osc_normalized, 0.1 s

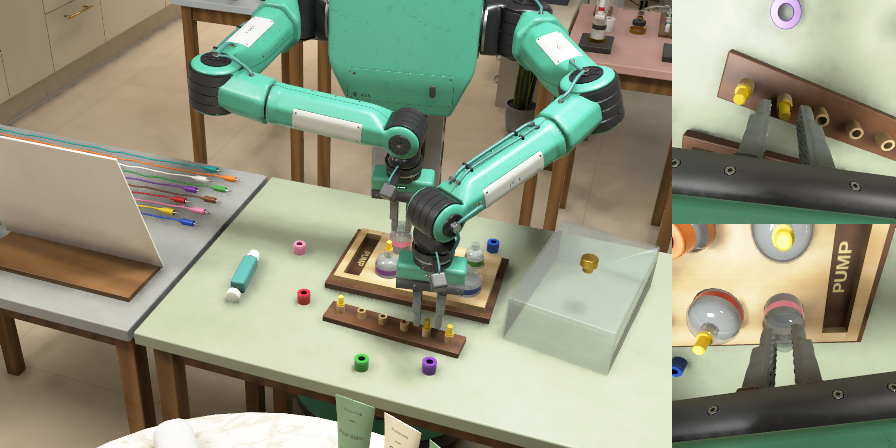R 497 63 85, -13 0 -99, 2 -100 -1, 15. L 725 143 47, 0 1 -100, 2 -100 -1, 25. Base. Camera 1887 216 959, -83 -17 -53, -21 98 1

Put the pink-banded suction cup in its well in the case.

[0.002, 0.001, 0.039, 0.000, 0.000, 0.000, 0.82, 0.002, 0.000, -0.002, 0.000, 0.000, 0.000, 0.55, 0.000, 0.000, 0.000]
